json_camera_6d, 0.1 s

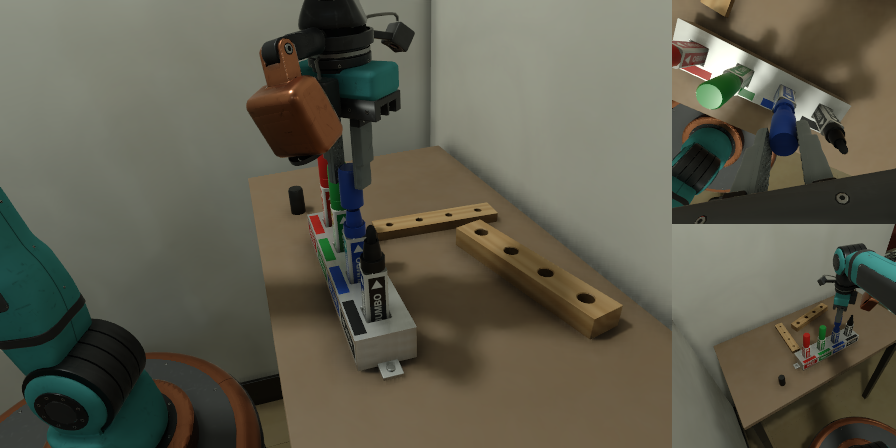R 15 -57 535, 9 86 49, 79 24 -57, 25. Camera 402, -9 -87 -49
{"arm": {"position": [0.015, -0.057, 0.535], "rotation": [0.608, -0.442, 0.659, 0.788, 0.240, -0.567], "gripper": 0.025}}

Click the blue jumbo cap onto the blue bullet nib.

{"arm": {"position": [0.017, -0.043, 0.543], "rotation": [0.609, -0.442, 0.659, 0.788, 0.239, -0.567], "gripper": 0.000}}
